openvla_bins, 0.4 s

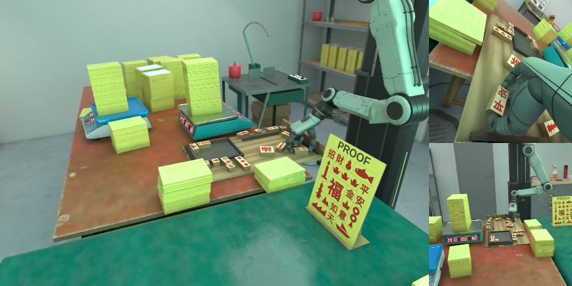R 382 32 1337, 4 90 44, -100 5 0, 42, tips 20 15 143, 20 98 144, 7 52 90, -13 48 80. Base. Camera 1439, -4 -90 -44

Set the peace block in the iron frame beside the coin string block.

128 129 129 128 128 128 79 129 132 121 129 124 122 128 128 128 128 128 128 128 128 128
